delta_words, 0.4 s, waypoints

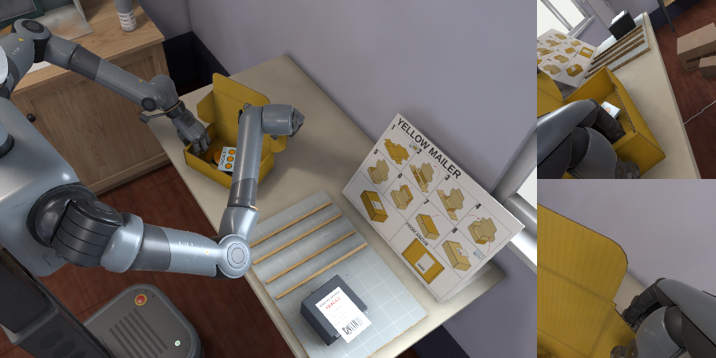R 31 992 890, -21 97 15, 56 0 83, 18, tips 17 29 124, 25 62 125, 6 64 125, -14 66 121. L -234 1128 933, 2 100 1, -83 1 56, 3, tips 17 -34 123, 24 -54 124, 6 -55 123, -13 -55 121. Base. Camera 2019, 0 81 59, 100 0 0

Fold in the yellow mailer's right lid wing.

R right 2 down 2 away 2 tipaway 0 close 15t499506500i499489500m500490500r500494500 L left 1 down 13 tipleft 1 close 3t504468485i498517492m500506497r500505498 B500500500
